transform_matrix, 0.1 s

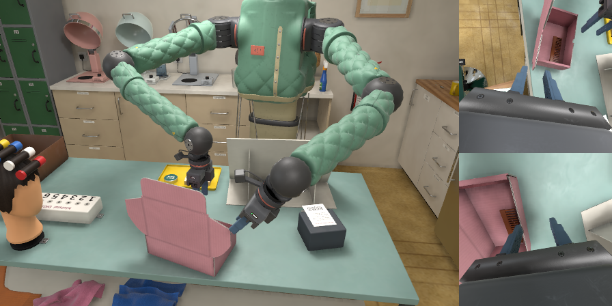R 793 -80 1001, 0 -1 -100, -100 1 0, 56. L 1013 114 1102, -9 -58 -81, -99 13 1, 33. Base. Camera 1653 296 1638, -85 -27 -45, -30 95 0
right matrix: -0.014 -1.000 0.004 0.793 -1.000 0.014 -0.008 -0.080 0.008 -0.004 -1.000 1.001; gripper: 0.056
left matrix: -0.094 -0.992 -0.086 1.013 -0.803 0.126 -0.583 0.114 0.589 0.014 -0.808 1.102; gripper: 0.033
base: 0.000 0.000 0.000

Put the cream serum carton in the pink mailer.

right matrix: 0.056 -0.998 -0.005 0.732 -0.998 -0.056 -0.009 -0.108 0.009 0.006 -1.000 0.999; gripper: 0.054
left matrix: -0.093 -0.992 -0.086 1.013 -0.802 0.126 -0.584 0.114 0.590 0.014 -0.807 1.102
